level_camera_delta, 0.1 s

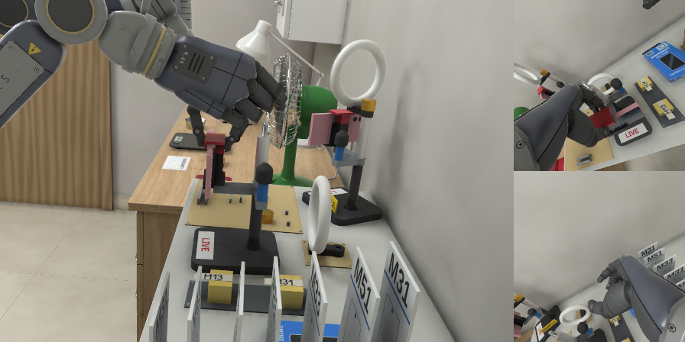R 16 126 596, 51 50 70, 81 0 -59, 23, tips 15 20 125, 15 73 126, 7 44 74, -10 40 66, -21 39 59. L -49 237 763, 1 100 -2, -99 0 -10, 26, tips 14 -25 124, 26 -66 125, 8 -67 125, -10 -43 56, -22 -41 51. Camera 453, 3 35 94, 100 -9 0

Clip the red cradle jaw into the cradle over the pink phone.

R501501500500500500500t500500500i500500500m500500500r500500500l500500501 L500509499500500501485t505457480i495523491m498519492r500501500l501501501
